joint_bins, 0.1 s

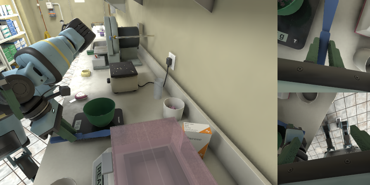R joints 161 -7 -75 58 -61 115 -103, 425 77 262, 0 0 -100, 0 -100 0, 110. L joints 2 142 59 129 -69 90 -51, 406 233 97, 24 36 -90, 82 -57 -1, 21. Torso joints 302. Camera 781 99 465, -51 68 -53, 80 60 -1

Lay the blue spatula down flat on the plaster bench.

128 128 128 127 128 128 128 255 115 132 131 133 115 129 138 0 127
